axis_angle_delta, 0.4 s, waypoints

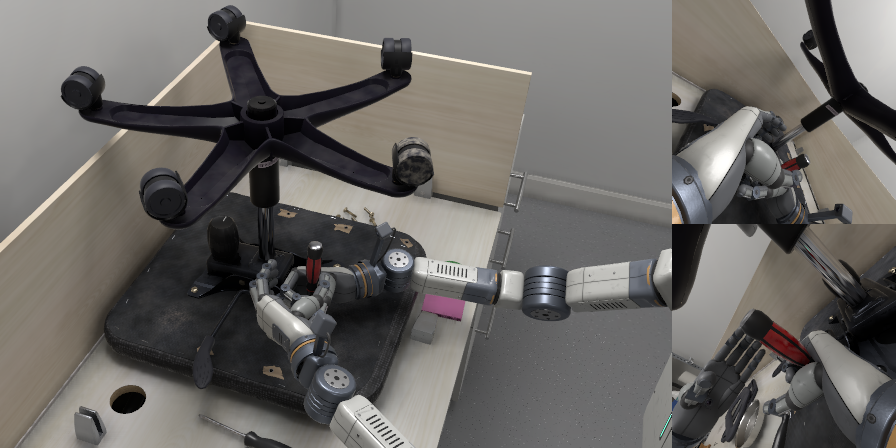R 670 -24 144, 18 98 0, 98 -18 0, 21, tips 15 -3 124, 20 31 83, 6 34 82, -9 30 78, -20 32 73. L 651 -25 229, 7 -100 0, -100 -7 0, 68, tips 15 -6 124, 21 -90 125, 4 -88 125, -12 -87 122, -28 -89 109. Camera 344 779 1033, 23 -74 -63, -95 -32 3

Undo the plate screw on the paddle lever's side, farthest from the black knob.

right position: 0.1 0.1 0.0; gripper: 2.0; thumb: 0.0 0.1 0.0; index: 0.0 0.0 0.0; middle: 0.0 0.0 0.0; ring: 0.0 0.0 0.0; little: 0.1 0.0 0.0
left position: 0.4 -6.1 0.2; rotation: -0.79 -0.62 -0.04 0.5; gripper: 5.9; thumb: 0.0 -0.7 0.0; index: 0.0 0.5 0.0; middle: 0.1 0.2 0.0; ring: 0.0 0.1 0.0; little: 0.0 0.1 0.0
